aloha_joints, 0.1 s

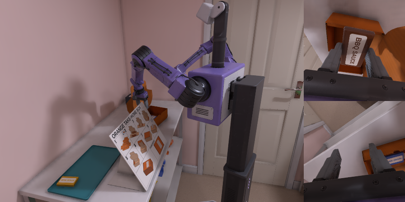R joints 146 42 24 125 -47 -63 68, 413 -228 180, 0 0 -100, 0 100 0, 60. L joints 124 5 33 84 -12 -49 -35, 552 26 163, 4 -25 -97, 99 15 0, 51. Torso joints 838. Base. Camera -318 972 671, 60 -72 -34, -78 -63 -4
[2.172, 0.080, 0.583, 1.467, -0.205, -0.859, -0.611, 0.54, 2.545, 0.725, 0.427, 2.179, -0.828, -1.105, 1.193, 0.64, 0.838, 0.000, 0.000, 0.000]

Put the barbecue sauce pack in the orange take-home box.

[2.064, -0.068, 0.609, 1.291, -0.181, -0.869, -0.561, 0.43, 2.545, 0.726, 0.427, 2.179, -0.828, -1.105, 1.193, 0.64, 0.838, 0.000, 0.000, 0.000]
